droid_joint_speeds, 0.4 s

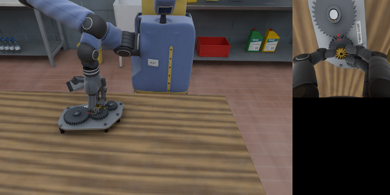R joints 145 42 -126 118 -77 36 -23, 635 -268 934, 0 0 -100, -100 -1 0, 23, tips 0 -26 158, 15 19 160, -15 20 160. Torso joints 383. Base. Camera 1334 2 1546, -79 -7 -61, -8 100 0

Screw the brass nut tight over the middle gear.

[-0.07, 0.03, 0.10, -0.01, -0.09, -0.03, 1.74, 0.95, 0.000, 0.000, 0.000, 0.000, 0.000, 0.000, 0.000, 0.000, 0.000, -0.001, 0.000, 0.000, 0.000]
